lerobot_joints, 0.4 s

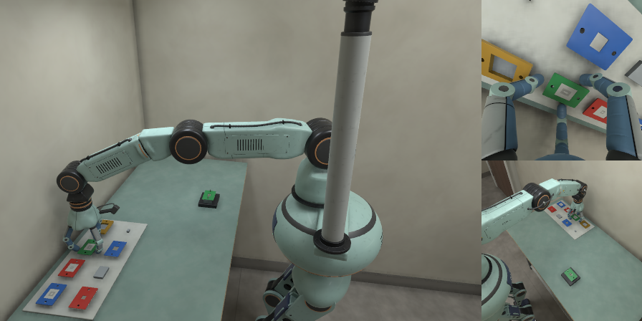R joints -21 80 31 -2 64 -80, 639 260 21, -1 0 -100, -21 98 0, 64, tips 0 -40 147, 34 20 146, -35 20 146. Torso joints 307. Base. Camera -17 833 739, 25 -85 -46, -95 -31 5
{"j1.pos": -21.3, "j2.pos": 80.0, "j3.pos": 31.0, "j4.pos": -1.9, "j5.pos": 64.2, "j6.pos": -79.8, "grip.pos": 45, "thumb_x.pos": 0.0, "thumb_y.pos": -40.2, "thumb_z.pos": 146.8, "index_x.pos": 34.4, "index_y.pos": 19.9, "index_z.pos": 146.3, "middle_x.pos": -34.7, "middle_y.pos": 20.0, "middle_z.pos": 146.3, "t1.pos": 306.9, "forward.pos": 0.0, "left.pos": 0.0, "turn_left.pos": 0.0}

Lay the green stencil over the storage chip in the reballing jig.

{"j1.pos": -21.3, "j2.pos": 80.2, "j3.pos": 30.7, "j4.pos": -1.9, "j5.pos": 64.3, "j6.pos": -79.8, "grip.pos": 41, "thumb_x.pos": 0.0, "thumb_y.pos": -36.2, "thumb_z.pos": 146.3, "index_x.pos": 30.7, "index_y.pos": 17.7, "index_z.pos": 145.8, "middle_x.pos": -31.1, "middle_y.pos": 17.5, "middle_z.pos": 145.8, "t1.pos": 306.7, "forward.pos": -0.2, "left.pos": 0.0, "turn_left.pos": 0.0}
